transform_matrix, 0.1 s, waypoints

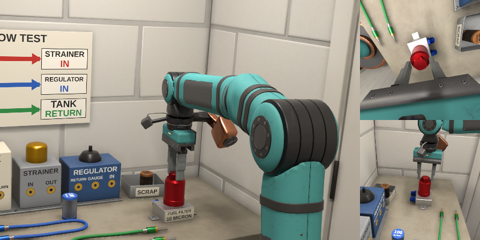R 678 -125 124, 0 0 -100, 99 -13 0, 46. Camera -510 595 580, 83 -51 -22, -51 -86 7
matrix: 0.134 0.991 -0.004 0.678 0.991 -0.134 0.000 -0.125 -0.001 -0.004 -1.000 0.124; gripper: 0.046

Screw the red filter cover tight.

matrix: -0.621 0.784 0.004 0.678 0.784 0.621 0.000 -0.125 -0.002 0.003 -1.000 0.124
